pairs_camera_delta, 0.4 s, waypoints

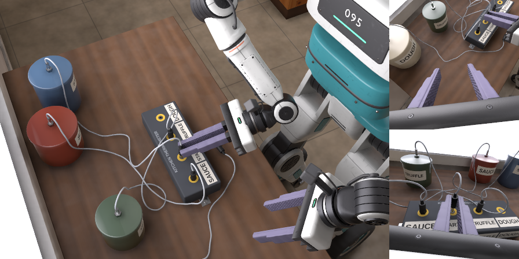R -24 47 1207, -91 38 16, -23 -81 54, 13. L 142 181 968, -54 27 80, 37 -77 51, 60. Camera 1110, -1 -56 -83

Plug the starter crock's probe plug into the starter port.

R: position x=+1 y=+14 z=+21 rotation rx=+0.0 ry=+0.1 rz=-0.1 grip=-13 | L: position x=+0 y=+0 z=+0
